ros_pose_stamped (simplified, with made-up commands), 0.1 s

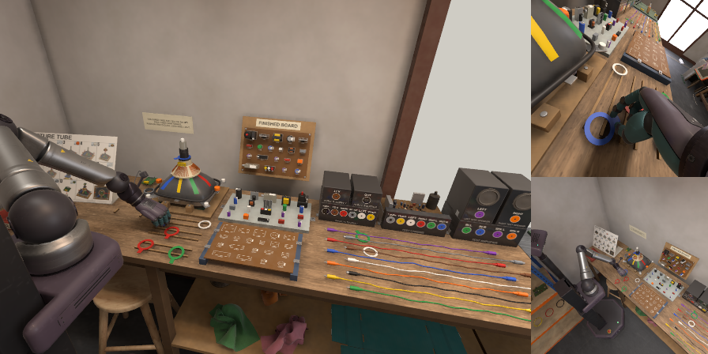R 475 6 14, 20 -1 -98, -5 -100 0, 0, tips 11 39 122, 27 55 125, 6 44 69, -10 40 61, -21 40 55. Base. Camera -330 -552 708, 87 16 -46, 20 -98 3
pose: {position: {x: 0.4754, y: 0.0055, z: 0.0137}, orientation: {x: 0.995, y: -0.024, z: 0.102, w: 0.005}}
gripper: {position: 0.0000}
thumb: {thumb_x: 0.0106, thumb_y: 0.0390, thumb_z: 0.1220}
index: {index_x: 0.0272, index_y: 0.0552, index_z: 0.1248}
middle: {middle_x: 0.0064, middle_y: 0.0438, middle_z: 0.0688}
ring: {ring_x: -0.0096, ring_y: 0.0398, ring_z: 0.0609}
little: {little_x: -0.0206, little_y: 0.0397, little_z: 0.0547}
base: {forward: 0.0000, left: 0.0000, turn_left: 0.000}

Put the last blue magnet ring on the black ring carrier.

pose: {position: {x: 0.4773, y: 0.0065, z: 0.0137}, orientation: {x: 0.994, y: -0.023, z: 0.104, w: 0.004}}
thumb: {thumb_x: 0.0206, thumb_y: 0.0544, thumb_z: 0.1165}
index: {index_x: 0.0198, index_y: 0.0371, index_z: 0.1163}
middle: {middle_x: 0.0064, middle_y: 0.0438, middle_z: 0.0658}
ring: {ring_x: -0.0096, ring_y: 0.0398, ring_z: 0.0587}
little: {little_x: -0.0206, little_y: 0.0396, little_z: 0.0528}
base: {forward: 0.0001, left: 0.0000, turn_left: 0.000}
